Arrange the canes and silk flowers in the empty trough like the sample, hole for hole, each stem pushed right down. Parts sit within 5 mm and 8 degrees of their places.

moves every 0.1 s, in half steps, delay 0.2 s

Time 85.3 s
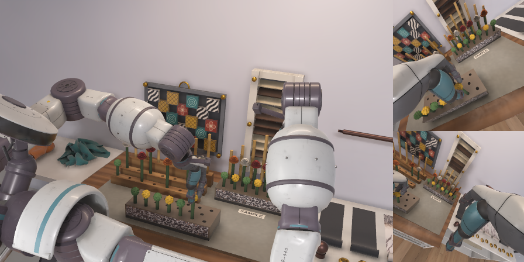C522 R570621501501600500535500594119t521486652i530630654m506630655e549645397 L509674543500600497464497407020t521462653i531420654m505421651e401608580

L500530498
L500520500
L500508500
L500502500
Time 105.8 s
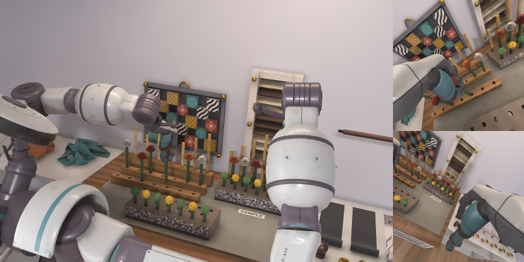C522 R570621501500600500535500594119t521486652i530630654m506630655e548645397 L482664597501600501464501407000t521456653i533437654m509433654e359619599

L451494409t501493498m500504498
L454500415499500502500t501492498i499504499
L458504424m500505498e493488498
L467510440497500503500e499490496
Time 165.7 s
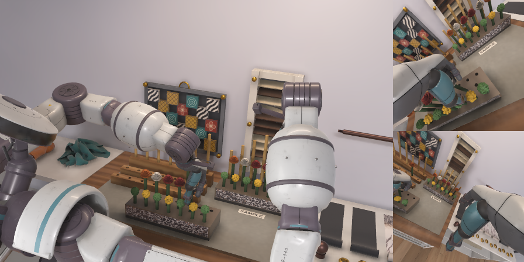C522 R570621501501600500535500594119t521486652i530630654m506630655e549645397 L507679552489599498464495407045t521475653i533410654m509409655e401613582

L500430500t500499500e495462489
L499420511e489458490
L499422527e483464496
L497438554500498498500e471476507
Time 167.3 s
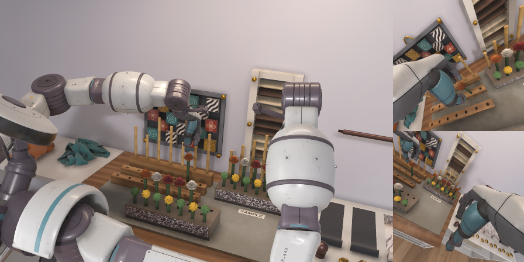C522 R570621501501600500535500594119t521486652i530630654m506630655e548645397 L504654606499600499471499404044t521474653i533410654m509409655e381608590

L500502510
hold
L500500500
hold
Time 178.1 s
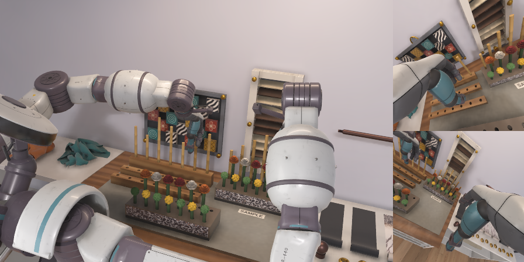C522 R570621501501600500535500594119t521486652i530630654m506630655e548645397 L506650597500600500478500402044t521474653i533410655m509410655e385605587

L476492611502490500500e485504508
L479492604500492498500
L481494589500494498500
L485500565502496500500
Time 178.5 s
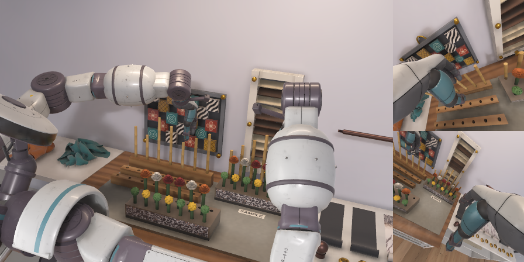C522 R570621501501600500535500594119t521486652i530630654m506630655e548645397 L501648620500600500486500401044t521474653i533410655m509410655e382606589

L492502541
L497502519
hold
hold
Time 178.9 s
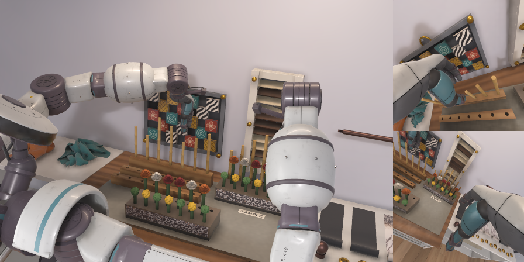C522 R570621501501600500535500594119t521486652i530630654m506630655e548645397 L497647634500600500489500401044t521474653i533410655m509410655e381608590

hold
L500518500t500496500i500503500m500504500
L500536500t500494500i500505500m500506500e495512505
L500562502i500505500e494524510
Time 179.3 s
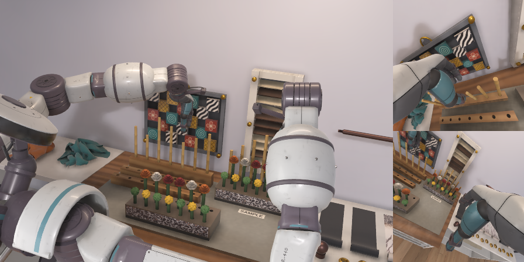C522 R570621501501600500535500594119t521486652i530630654m506630655e548645397 L497647635500600501489501401044t521474653i533410655m509410655e380608591

L500574502t500495500i500505500m500506500e493532512
L500578500t500496500i500504500e495538514
L500570500t500499500i500501500m500502500e497534511
L500548500t500495499i500503499m500503499e498522507
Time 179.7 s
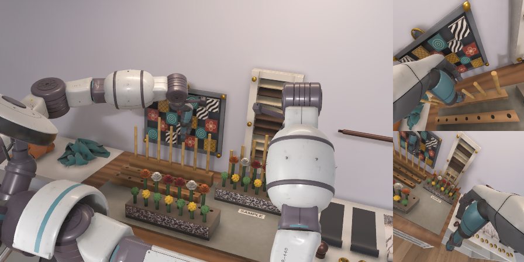C522 R570621501501600500535500594119t521486652i530630654m506630655e548645397 L497658635500600501489501401032t522468653i533416655m509416655e380613592

L500534498t500499500i500501500m500500499
L500514500t500498500i500502500m500502500
L500504500t499501500i500499500m500499500
Li501500500
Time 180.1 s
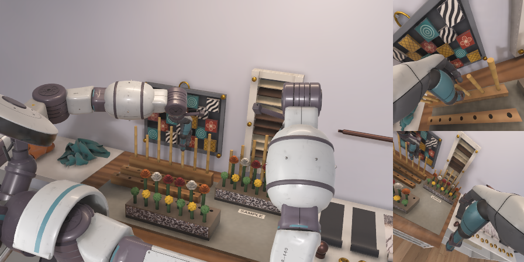C522 R570621501500600500535500594119t521486652i530630654m506630655e549645397 L497669635500600501489501401024t522464653i533419654m509420654e379618594

Lm500499500
Lt500498500i499502500m499502500
Lt500495500i498504499m499504499
Li498504499
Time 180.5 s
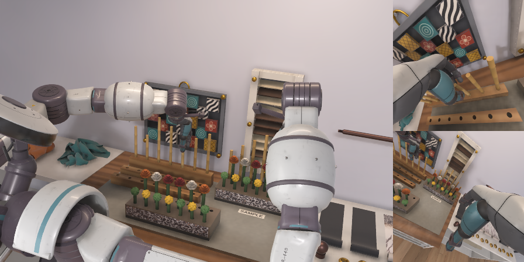C522 R570621501501600500535500594119t521486652i530630654m506630655e549645397 L497670635500600501489501401026t521465653i534419654m509419654e379619594

Lt500495499i498504498m499504498
Lt501494499i499504499m499504498
Lt501494499i499504498m499504498
Li499504498m499504498
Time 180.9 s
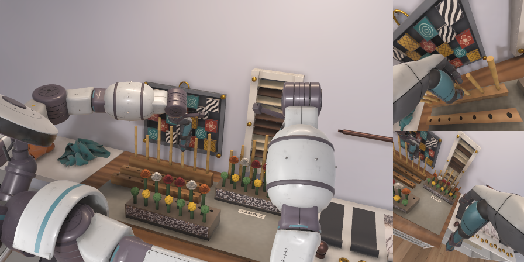C522 R570621501501600500535500594119t521486652i530630654m506630655e549645397 L497670635500600501489501401015t521460652i531424653m508424653e379619594

Lt501495499i499504498m499504498
Lt501495499i500504498m499504498
Li500504498m500504498
Lt500496500i500504499m500504498
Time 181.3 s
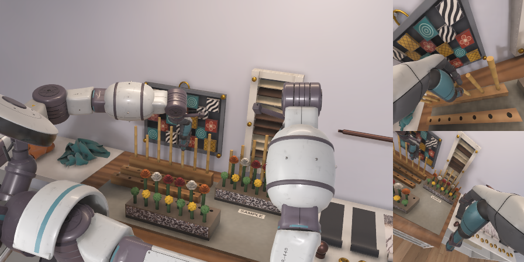C522 R570621501501600500535500594119t521486652i530630654m506630655e549645397 L497670635500600501489501401004t523454652i530429651m506429650e379619594

Li500504498
Lt499496499i500504498m500504498
L500496500
L500480500
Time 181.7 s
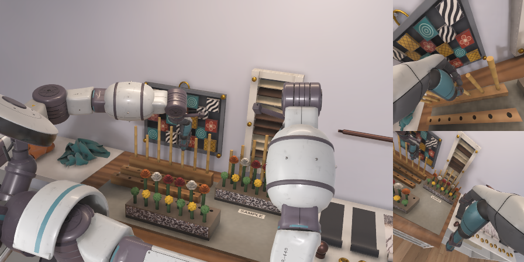C522 R570621501501600500535500594119t521486652i530630654m506630655e549645397 L497670635500600501489501401000t523452652i531432649m506431649e379619594

L500460500i499501500
L500434500e504470491
L500418500e505460486
L502408493e508450482
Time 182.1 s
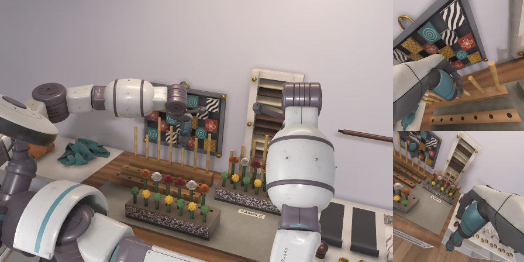C522 R570621501501600500535500594119t521486652i530630654m506630655e549645397 L497664635500600501489501401000t523452652i530433649m506431649e379617594

L506410482e514454480
L520428450500498500500e521458476
L531456418500496500500e531470476
L542478395500494500500e541476473
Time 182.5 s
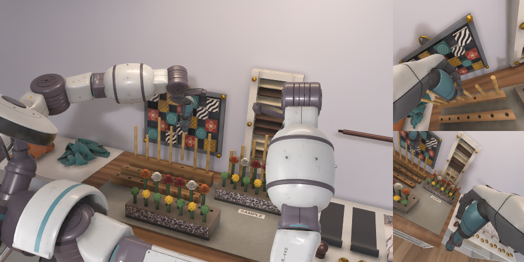C522 R570621501501600500535500594119t521486652i530630654m506630655e548645397 L498646633500600500489501401000t523452652i530432649m506432649e381608590

L541492391498492500500e543482473
L540500389498492500500e547486472
L539504393498492500500e548488469
L541508393498492499500e552492469
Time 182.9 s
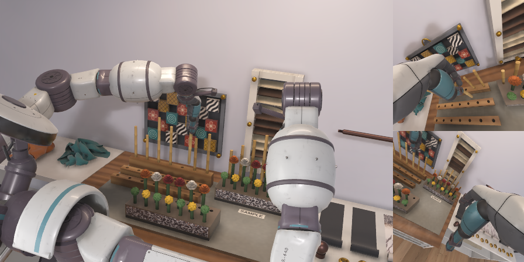C522 R570621501500600500535500594119t521486652i530630654m506630655e548645397 L506642612501600500494500400000t523452652i530432649m506432649e388603585

L541510391496492499500e553494466
L541512391498492500500
L539514391498492500500
L539516391498492500500e558484451
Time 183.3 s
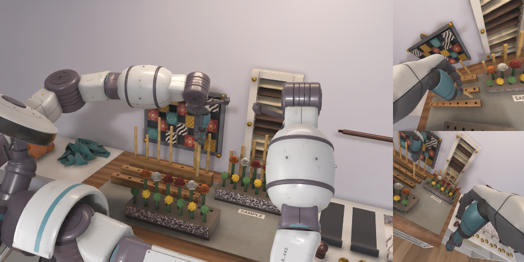C522 R570621501501600500535500594119t521486652i530630654m506630655e548645397 L514644590502600499500499400000t523452652i530432649m506432649e398601579

L538518396498492500500e554472443
L535518403498494500500e549478447
L532520414498496499500e546498460
L522518439e533504473
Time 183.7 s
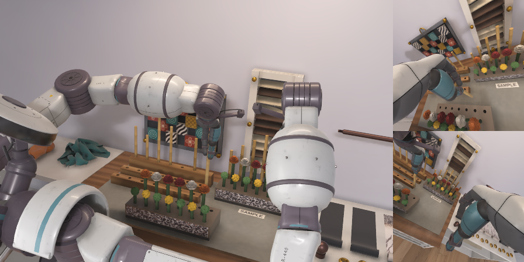C522 R570621501501600500535500594119t521486652i530630654m506630655e549645397 L522647568502600498505498400000t523452652i530432649m506432649e409598569

L514514464
L506508484
hold
L500500500
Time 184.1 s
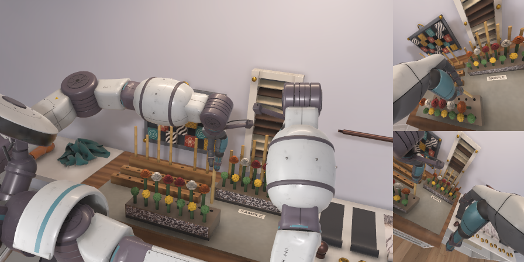C522 R570621501500600500535500594119t521486652i530630654m506630655e549645397 L527651556502600498507497400000t523452652i530433649m506432649e416598563

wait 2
L499512494
L499524488
L500526490
L501520496
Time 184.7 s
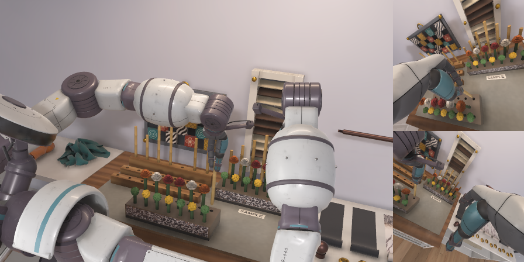C522 R570621501501600500535500594119t521486652i530630654m506630655e549645397 L527651556502600497507497400000t523452652i530433649m506432649e417598563

L500518500
L500522500
L498530500
L498536500
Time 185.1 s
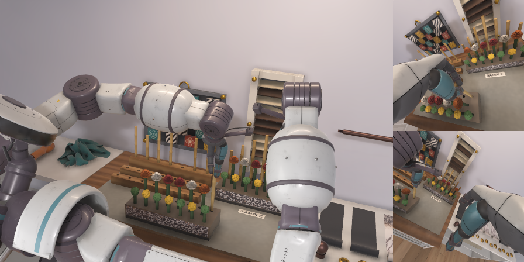C522 R570621501501600500535500594119t521486652i530630654m506630655e549645397 L527656554502600497507497400000t523452652i530433649m506432649e418601564

L496538501500500498500e500512508
L498536500
L498528500
L500520500
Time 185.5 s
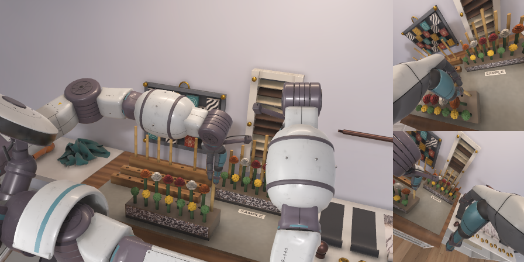C522 R570621501500600500535500594119t521486652i530630654m506630655e549645397 L526664555503600497507497400000t523452652i530433649m506432649e417604566

hold
hold
hold
L500502500t499502500i500498500m500498500
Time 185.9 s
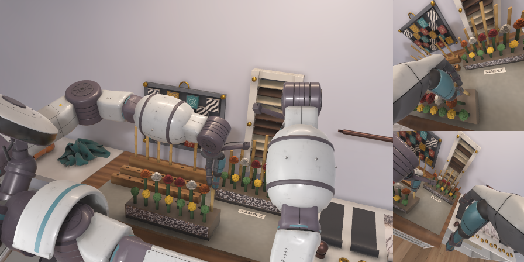C522 R570621501501600500535500594119t521486652i530630654m506630655e548645397 L526667554503600497507497400000t523452652i530433649m506432648e418606566

Li499498500
Lt500501499
Lt501502499i499498500m501498500
Lt501503500i500498500m501498500
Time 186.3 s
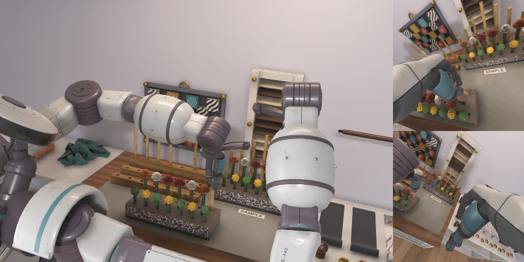C522 R570621501501600500535500594119t521486652i530630654m506630655e548645397 L526667554503600497507497400002t522454652i530431649m506430649e418606566

Lt500505501m501498500
Lt499504501i501498500m500497500
Lt498503501i500496502m499496502
Li500496502m499496502
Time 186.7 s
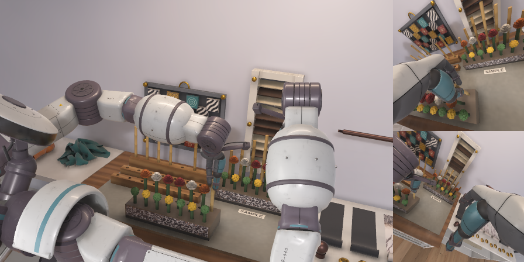C522 R570621501501600500535500594119t521486652i530630654m506630655e548645397 L526667554503600497507497400007t523457652i529429649m507428649e418606566

Lt498501501i500496502m499496502
Lt499502501i500496502m500496502
Li500496501m500496501
Li500497501m500496502
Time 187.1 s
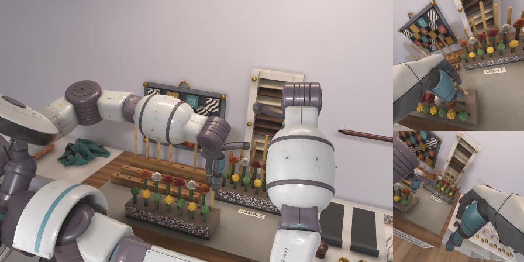C522 R570621501501600500535500594119t521486652i530630654m506630655e548645397 L526667554503600497507497400015t521460653i529425651m506423650e418606566

Li500497501
Lm500498501
Lt501504500i502499502m502499502
L500486500i504499502m503500502
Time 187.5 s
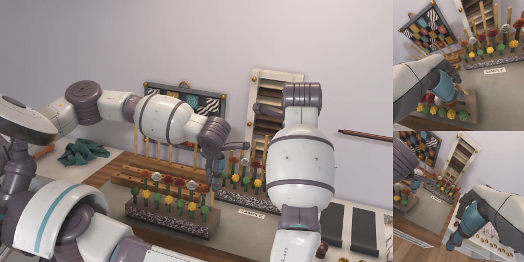C522 R570621501501600500535500594119t521486652i530630654m506630655e548645397 L526667554503600497507497400021t521462653i529421652m506419653e418606566

L500468500
L499442502
L496422507e487462491
L480418528500502500500e470456503
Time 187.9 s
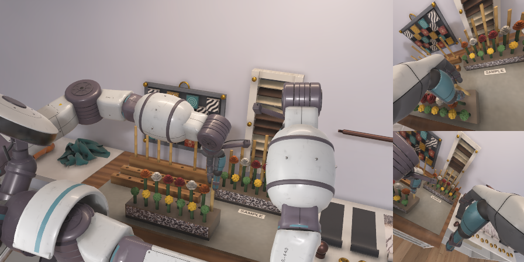C522 R570621501500600500535500594119t521486652i530630654m506630655e548645397 L526664554503600497506497400026t521465653i533419655m509418655e417605566

L464424552500506500500e448460523
L447440575500510500500e428470543
L441450585500512500500
L437460588500514500500
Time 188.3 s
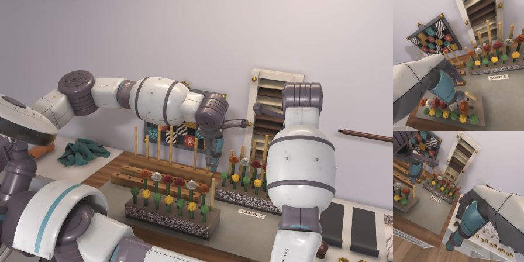C522 R570621501500600500535500594119t521486652i530630654m506630655e548645397 L523649559503600497505497400026t521465653i533419655m509418655e412597567

L437464588500516502500
L438468590500516502500e415494546
L438470590500518502500e413492540
L436474590502518500500e409500541
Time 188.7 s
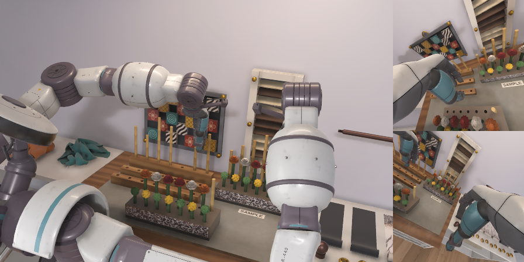C522 R570621501500600500535500594119t521486652i530630654m506630655e548645397 L510640577503600497495498400026t521465653i533419655m509418655e395594577

L434476591502518500500e415504538
L434480593502518500500e414510536
L436482592500520502500e416516533
L436488592500520502500e419520531
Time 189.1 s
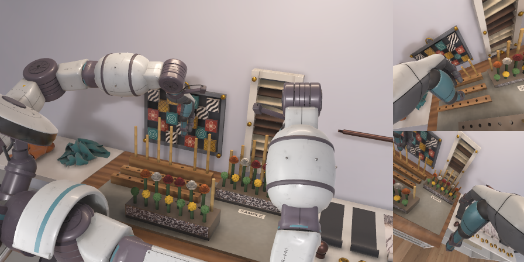C522 R570621501500600500535500594119t521486652i530630654m506630655e548645397 L497634596502600498482499402026t521465653i533419655m509418655e377594586

L436488592502520500500e420518526
L434494593502518500500e419522524
L434496593502518500500e427526522
L434504593500518500500e431532521
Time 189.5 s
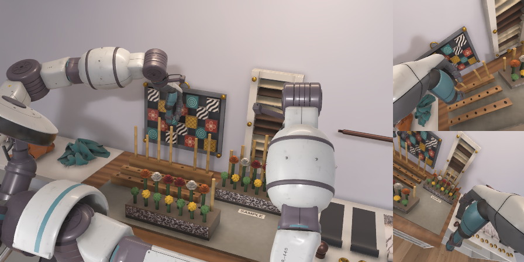C522 R570621501500600500535500594119t521486652i530630654m506630655e548645397 L484631615501600499468499405026t521465653i533419655m509418655e360597592

L436512590500516500500e435534518
L437524588502516500500e440534517
L439536585502514500500e440538515
L448548573502512500500
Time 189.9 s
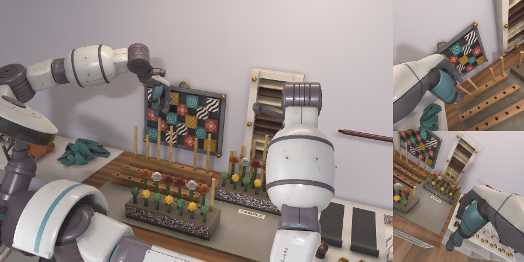C522 R570621501500600500535500594119t521486652i530630654m506630655e548645397 L470631633501600499457500410026t521465653i533419655m509418655e346603596

L460562555500508500500
L477560532
L491546515500502500500
L499524502
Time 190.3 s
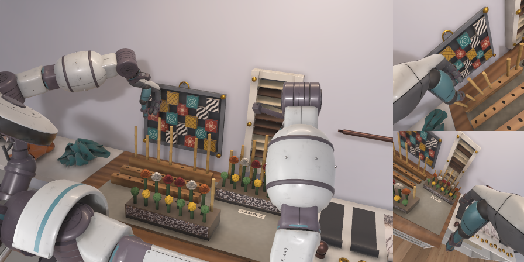C522 R570621501501600500535500594119t521486652i530630654m506630655e548645397 L459641648500600500449500414026t521465653i533419655m509418655e336612599

L500510498
hold
hold
hold
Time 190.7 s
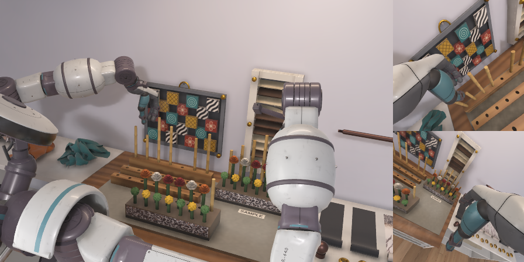C522 R570621501500600500535500594119t521486652i530630654m506630655e548645397 L458647650500600500448500415026t521465653i533419655m509418655e334616600

L500516502e500498500
L500536502
L499560502
L498576500
